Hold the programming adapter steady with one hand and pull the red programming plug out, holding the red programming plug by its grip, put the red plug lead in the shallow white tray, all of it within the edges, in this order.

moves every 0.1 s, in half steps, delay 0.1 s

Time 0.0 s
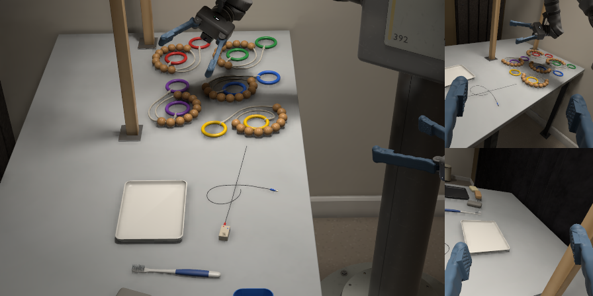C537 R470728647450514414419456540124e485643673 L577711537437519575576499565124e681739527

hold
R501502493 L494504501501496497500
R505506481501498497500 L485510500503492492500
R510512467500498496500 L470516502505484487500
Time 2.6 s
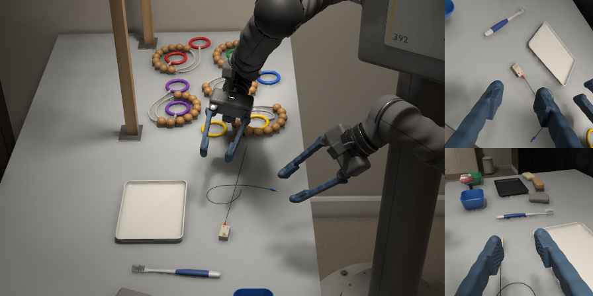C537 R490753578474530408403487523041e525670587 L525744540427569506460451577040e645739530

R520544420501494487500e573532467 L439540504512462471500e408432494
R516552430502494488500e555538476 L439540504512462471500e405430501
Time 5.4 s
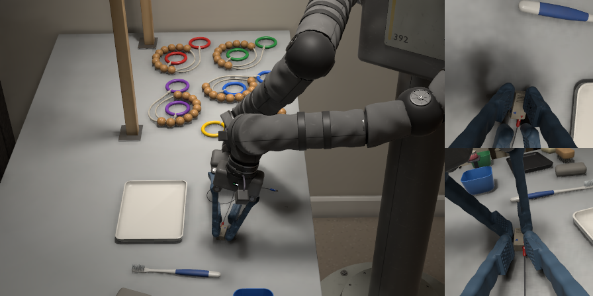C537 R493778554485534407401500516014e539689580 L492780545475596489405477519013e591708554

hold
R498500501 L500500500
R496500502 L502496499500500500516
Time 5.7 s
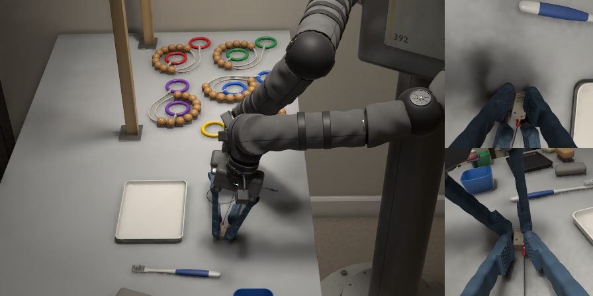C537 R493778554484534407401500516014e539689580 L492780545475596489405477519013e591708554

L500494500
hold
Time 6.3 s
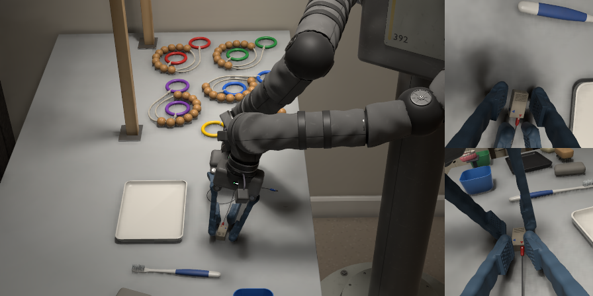C537 R492778554484534407401500516014e539689580 L492780545475596489405477519029e591708554

R497500499 L498504501495496498500
L496506500490494496500
R496500500 L494510501487494495500e480488530
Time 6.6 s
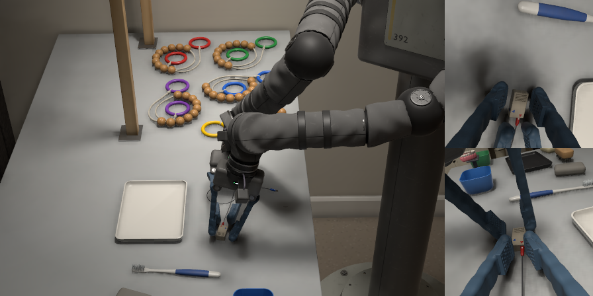C537 R492778554484534407401500516014e539689580 L492780545475596488404477519029e591708554

L496508500490496496500e482488525
Le490490513
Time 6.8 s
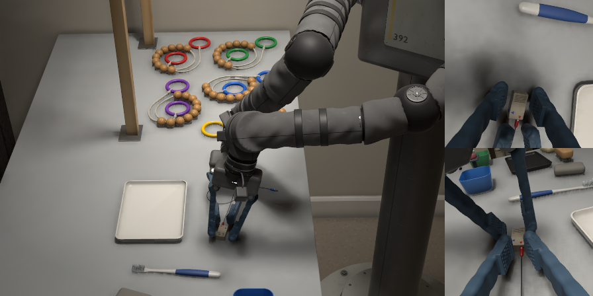C537 R492778554484534407401500516014e539689580 L491781545477596484404480518029e589707557

hold
L499502498498500501500
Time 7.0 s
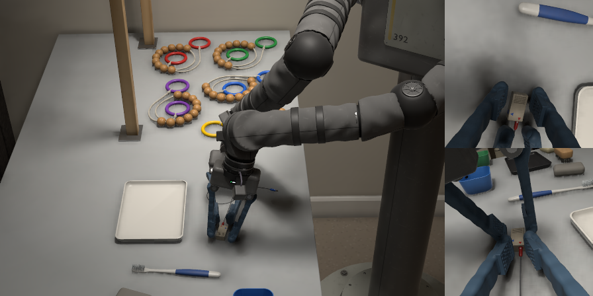C537 R492778554484534407401500516014e539689580 L491781545478596482403481518029e588706558

hold
hold
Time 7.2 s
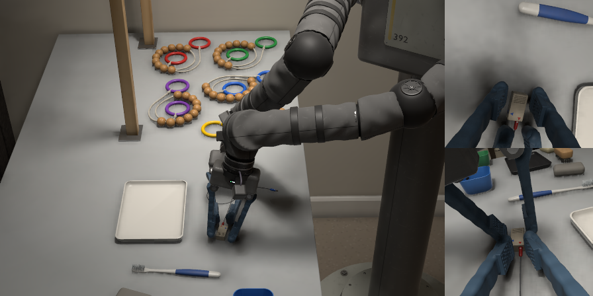C537 R492778554484534407401500516014e539690580 L491781545478596482403481518029e588706558

L500500500
hold
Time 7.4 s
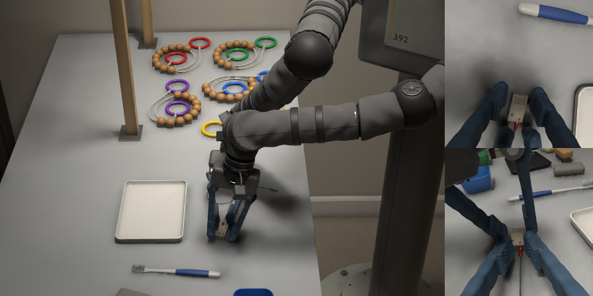C537 R492778554484534407401500516014e539690580 L491781545477596481404481518029e588706558

hold
L498502501500500500486
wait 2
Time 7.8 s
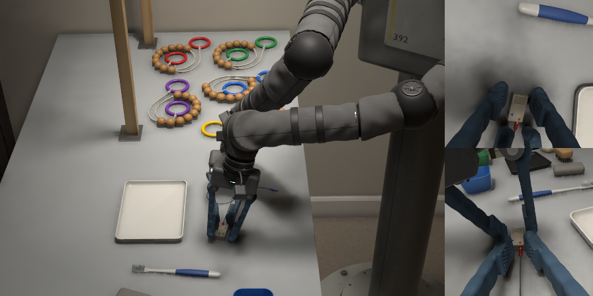C537 R492778554484534407401500516014e539690580 L491781545477596481404481518029e588706558

hold
hold
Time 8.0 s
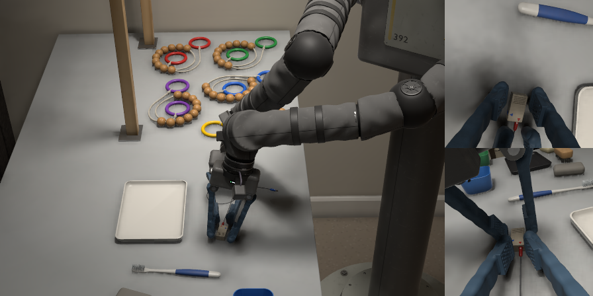C537 R492778554484534407401500516014e539690580 L491782545477596481404481518020e588706558

hold
hold
hold
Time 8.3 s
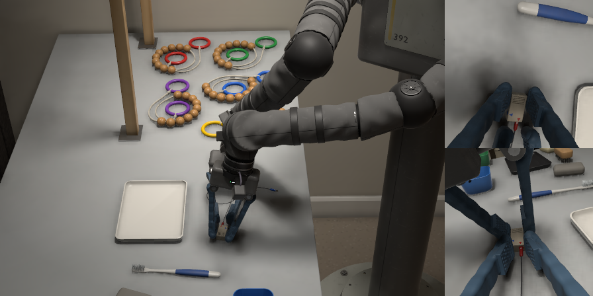C537 R492778554484534407401500516014e539690580 L491782545477596481404481518019e588706559

R499502498
R498504494
R497508493
hold
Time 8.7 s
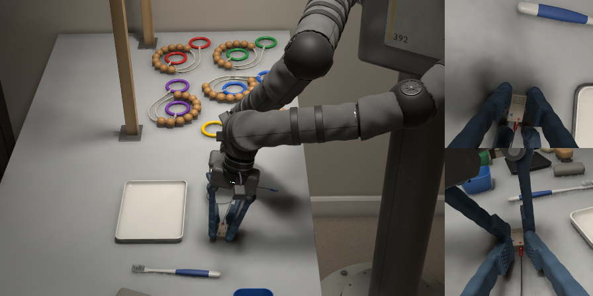C537 R492779554484534407401500516014e538690580 L491782545477596481404481518019e588706558

R498506496
hold
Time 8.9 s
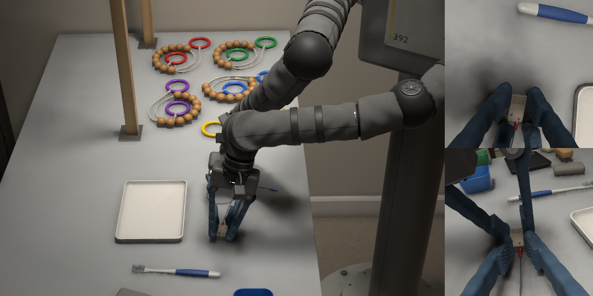C537 R491779553484534407401500516014e538690580 L491782545477596481404481518019e588706558

hold
R500500500500500500486
